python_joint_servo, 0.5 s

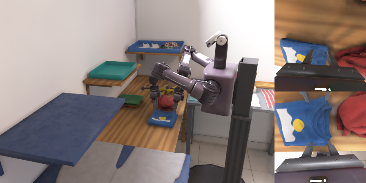R joints 109 25 -102 131 -69 0 6, 334 -18 840, 13 16 -98, 18 -98 -13, 49. L joints 110 1 -114 78 -80 29 -6, 477 5 840, -12 11 -99, 18 -97 -13, 46. Torso joints 598. Base. Camera -138 1448 1624, 43 -81 -39, -89 -46 -3
right.servo_j([1.902, 0.442, -1.789, 2.294, -1.205, 0.003, 0.110])
right.gripper.move(0.049)
left.servo_j([1.919, 0.019, -1.995, 1.365, -1.389, 0.510, -0.108])
left.gripper.move(0.046)
torso.move(0.598)
base.move(0.000, 0.000, 0.000)

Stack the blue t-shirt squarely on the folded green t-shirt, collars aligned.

right.servo_j([1.855, 0.530, -1.822, 2.290, -1.145, -0.012, 0.017])
left.servo_j([1.926, -0.116, -2.117, 1.230, -1.358, 0.639, -0.141])
